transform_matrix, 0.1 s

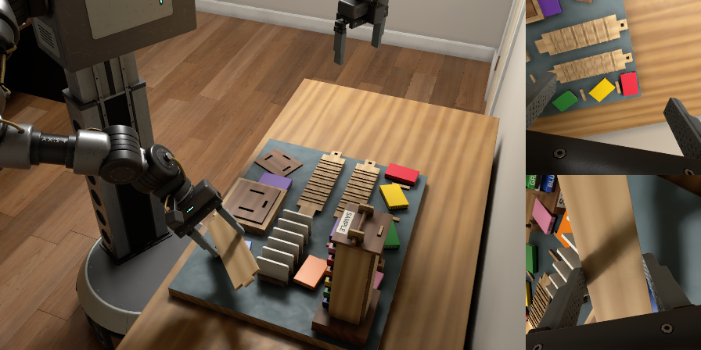R 624 -122 932, 54 38 -75, -22 -80 -56, 58. L 550 313 1177, 0 0 -100, 0 100 0, 110. Base. Camera 1267 -574 1756, -58 50 -64, 65 76 0
right matrix: 0.811 -0.216 0.544 0.624 -0.467 -0.799 0.378 -0.122 0.354 -0.561 -0.749 0.932; gripper: 0.058
left matrix: -1.000 0.000 -0.001 0.550 0.000 1.000 0.000 0.313 0.001 0.000 -1.000 1.177; gripper: 0.110
base: 0.000 0.000 0.000

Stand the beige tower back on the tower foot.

right matrix: 0.708 -0.350 0.613 0.616 -0.674 -0.596 0.437 -0.106 0.213 -0.722 -0.658 0.947; gripper: 0.048
base: 0.000 0.000 -0.001
